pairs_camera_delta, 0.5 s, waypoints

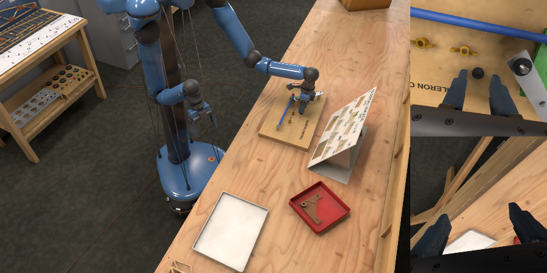R 2 -33 1535, 28 80 52, 86 -45 23, 94. L 525 -153 1758, 3 67 74, 44 -68 59, 37. Base. Camera 1286, -3 -67 -74

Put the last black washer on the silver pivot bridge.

R: position x=+0 y=+1 z=+0 | L: position x=+0 y=+17 z=+17 rotation rx=-0.1 ry=+0.1 rz=-0.1 | base forward=+0 left=+0 turn_left=+0.0
